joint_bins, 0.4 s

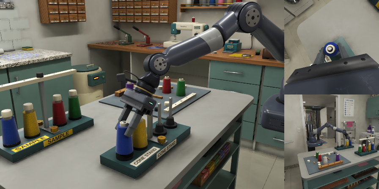R joints -56 67 41 14 39 -25, 449 648 926, 17 54 -83, 95 -30 0, 43. Torso joints 522. Base. Camera -32 1207 1274, 56 -77 -31, -81 -59 -1

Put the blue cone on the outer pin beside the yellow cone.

128 131 129 129 125 127 77 128 128 128 128
